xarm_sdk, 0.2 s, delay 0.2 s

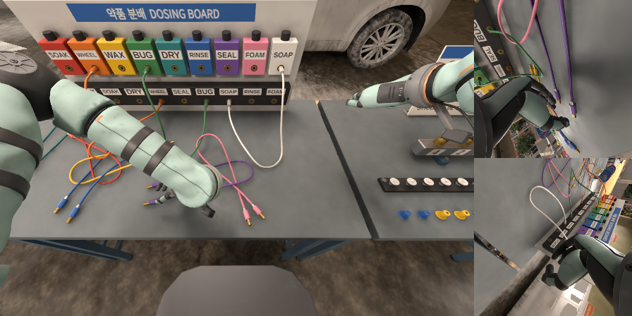R 498 -303 1076, 69 -41 -59, 31 91 -27, 6, tips 15 28 90, 15 55 92, 5 37 62. L 360 207 884, -24 77 -59, -96 -9 27, 25, tips 13 -11 104, 15 -47 92, 4 -49 105. Base. Head 0 45. Camera 154 -2 1329, 59 0 -81, 0 -100 0
right.set_servo_cartesian([497.5, -303.0, 1075.9, -155.4, 49.1, -179.6])
right.set_gripper_position(59)
right.move_thumb(14.7, 27.7, 90.2)
right.move_index(14.8, 54.7, 91.7)
right.move_middle(5.5, 37.0, 62.3)
left.set_servo_cartesian([360.5, 207.3, 883.8, 155.4, 49.5, -103.5])
left.set_gripper_position(261)
left.move_thumb(12.6, -10.8, 104.5)
left.move_index(15.5, -47.4, 91.8)
left.move_middle(3.6, -48.9, 105.1)
base.move(0.0, 0.0, 0.0)
head.move(0.0, 45.0)

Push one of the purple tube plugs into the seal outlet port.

right.set_servo_cartesian([498.4, -301.7, 1076.3, -155.4, 49.1, -179.6])
right.set_gripper_position(36)
right.move_thumb(14.8, 30.3, 90.4)
right.move_index(14.8, 54.6, 91.7)
right.move_middle(5.4, 37.0, 62.2)
left.set_servo_cartesian([362.1, 209.1, 883.4, 155.4, 49.5, -103.6])
left.set_gripper_position(259)
left.move_thumb(12.6, -11.6, 104.8)
left.move_index(15.3, -47.4, 92.0)
left.move_middle(3.9, -48.7, 104.8)
base.move(0.1, 0.0, 0.0)
